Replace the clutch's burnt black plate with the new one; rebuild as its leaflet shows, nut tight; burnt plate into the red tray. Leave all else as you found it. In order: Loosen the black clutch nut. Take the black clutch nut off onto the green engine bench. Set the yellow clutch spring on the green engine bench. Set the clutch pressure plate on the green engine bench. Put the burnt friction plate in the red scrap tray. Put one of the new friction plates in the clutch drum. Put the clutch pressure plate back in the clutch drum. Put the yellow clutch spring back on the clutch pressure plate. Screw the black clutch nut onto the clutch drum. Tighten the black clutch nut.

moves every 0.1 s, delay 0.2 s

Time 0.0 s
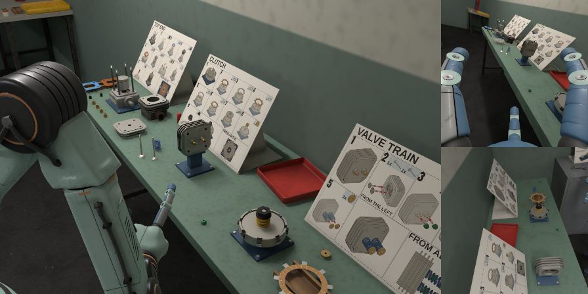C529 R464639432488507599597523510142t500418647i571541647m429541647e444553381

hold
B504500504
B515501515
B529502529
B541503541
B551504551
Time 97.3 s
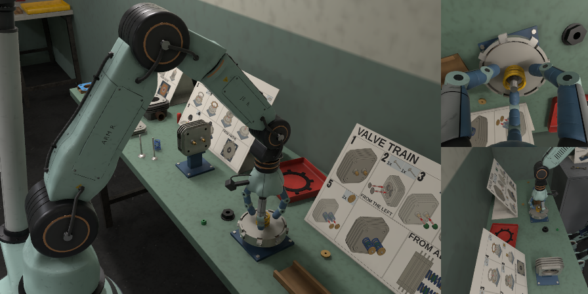C529 R531666465500600499517501599051t500467646i529517646m471517646e474544435

R498479503500482500500
R495483506500481500500
R489490511500482501500
R485496515500482501500
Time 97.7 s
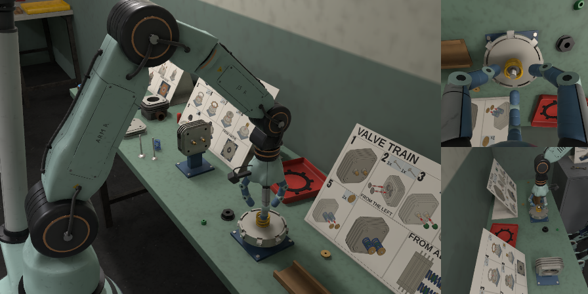C529 R530657466500600500493500600050t500467647i529517646m471517646e469541433

R483500517500481500500
R482500519500481500500
R482500519500482500500
R482500518500482500500
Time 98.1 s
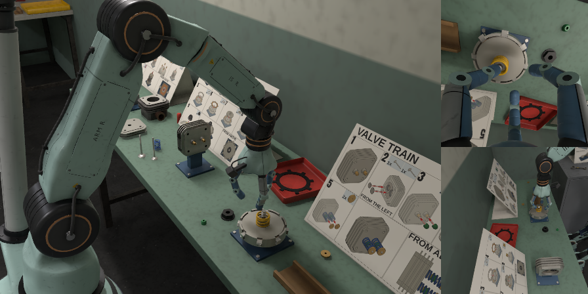C529 R523656473500600499465501594050t500467647i529517646m471517646e466539434

R483500518500482500500
R483500518500482501500
R484501517500482501500
R485503516501481500500
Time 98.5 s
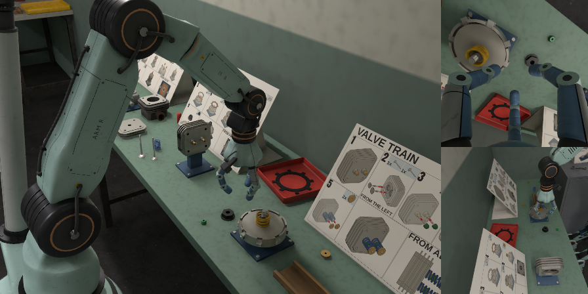C529 R515656481500600499440501580050t500467647i529517646m471517646e463539436

R487508513501481500500
R491512510500482500500
R495518506500482500500
R498522502500482500500
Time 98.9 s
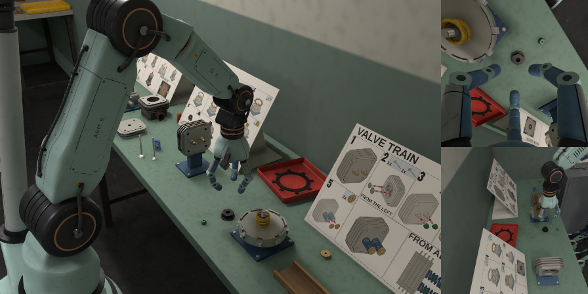C529 R509658487500600499420500560050t500467647i529517646m471517646e463540439

R499523500500482500500
R500522500500484500500
R500517500500488500500
R500511500501491500500
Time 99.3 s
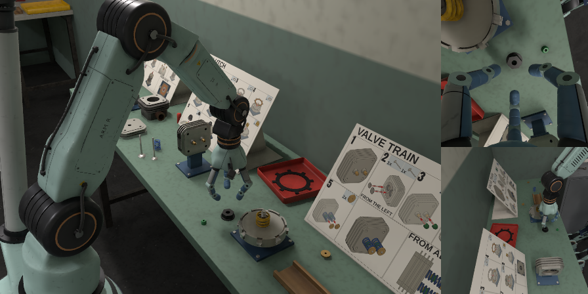C529 R508668488500600499407500536050t500467647i529517646m471517646e467543444

R500506500
R500502500500499500500
hold
hold
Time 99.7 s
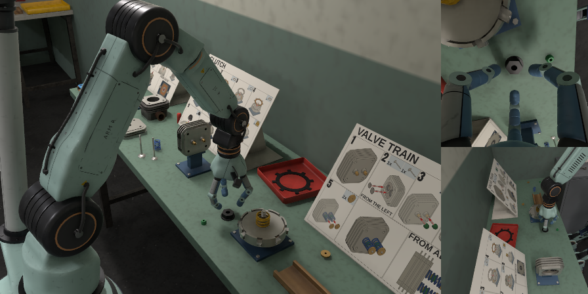C529 R508672488500600499403500526050t500467647i529517646m471517646e468545445

R500506500t500503499i498499500m502499500
R500513500t500508498i492495498m508495498
R501517500t500504499i497499500m503498500
R501518500t500507498i491495497m509495497
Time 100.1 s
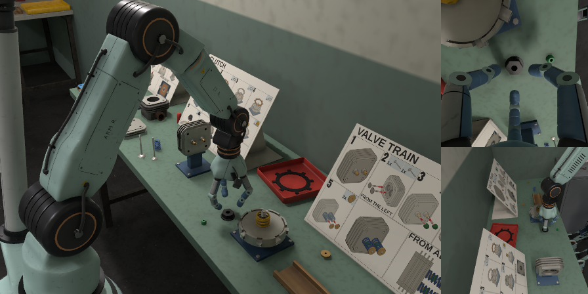C529 R508674488500600499403500526048t500469646i528516646m472516646e470546446

R500515500t500496501i503502501m497502501
R499512499t500503501i498499501m502499501
R500507499t500501501i501500502m499500502
R500503500t500504499i496497499m504497499
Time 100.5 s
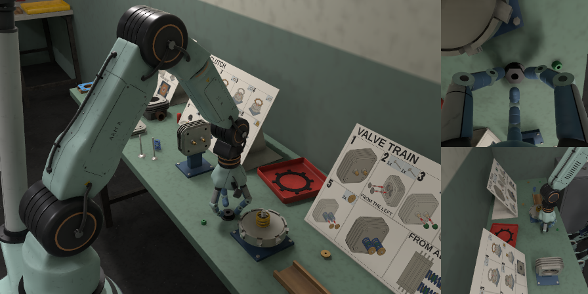C529 R508681488500600499403500526038t500473646i523513645m477513645e473549449

Rt500504500i497498500m503498500
Ri497498501m503498501
Rt500503501i498499501m502499501
Rt500504500i497498500m504498500
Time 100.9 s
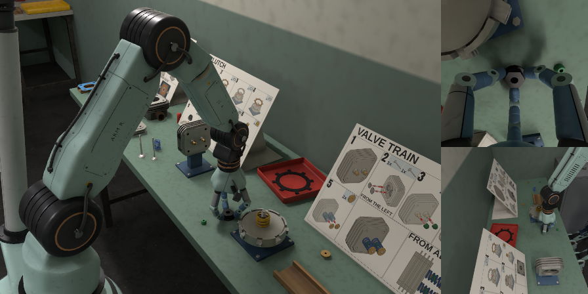C529 R508682488500600499403500526031t500478646i521512646m480511646e473550450

Rt500501500m503499500
Rt500504498i494497497m507496497
R500499500t500508496i489494495m511493494
R500496500t500511495i486492493m514491492
R500491500
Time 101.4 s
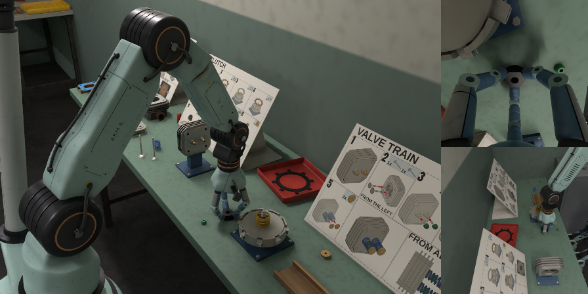C529 R508682488500600499403500526026t500479646i518510646m482511646e473549450

R500484500
R500480500
R500481500t500512495i486492493m515491493
R500486500t500513494i484491491m517490491
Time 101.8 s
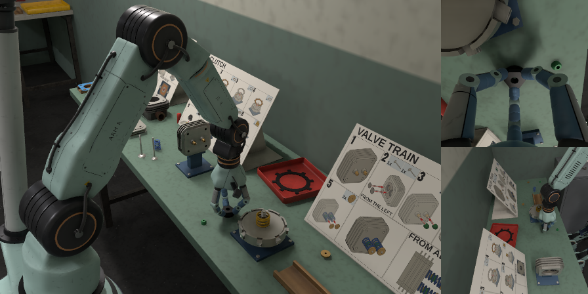C529 R508677488500600499403500526025t500480646i518510646m482510646e470546447

R500493500t500514494i483490491
hold
Rm517490490
hold
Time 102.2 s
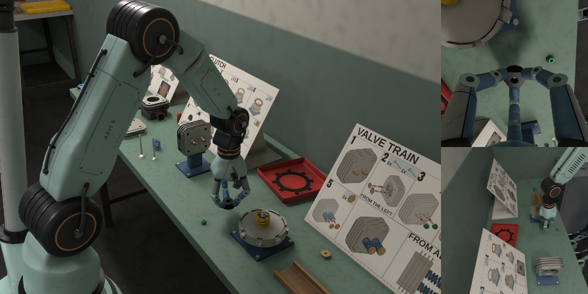C529 R508672488500600499403500526025t500480646i518510646m482510646e468545445

R500498500
R500491500500498500500
R500482500500496500500
R502471498500493500500
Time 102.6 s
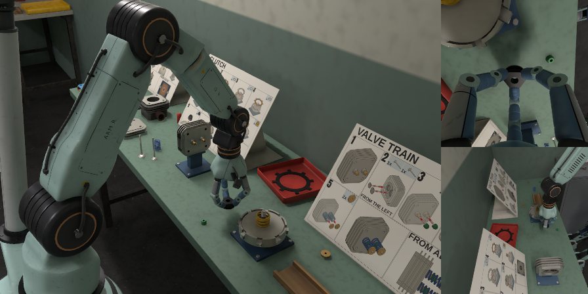C529 R508670488500600499403500524025t500480646i518510646m482510646e468544444

R506463494500491500500
R515468484500489500500
R524478474500488500500
R531489469500489500500
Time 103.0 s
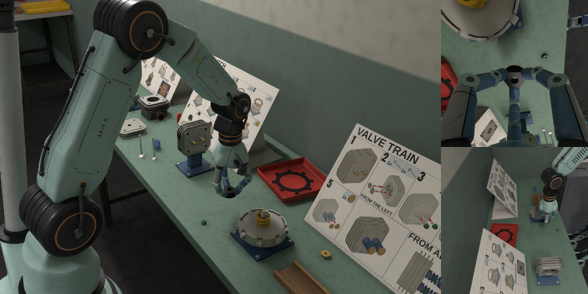C529 R510658486500600499401500514025t500480646i518510646m482510646e463539437

R533496466499490500500
R531500467499491500500
R528501472500492500500
R519506481500494499500
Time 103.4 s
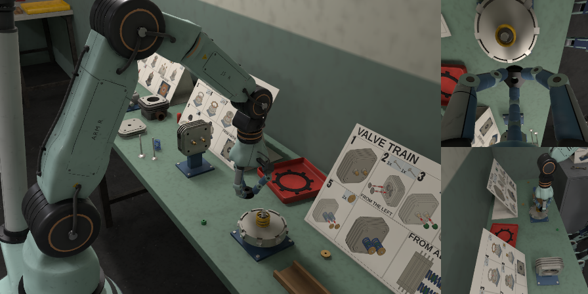C529 R524654472499600499400499497025t500480646i518510646m482510646e466539433

R509510490499497499500
R503507497
hold
hold
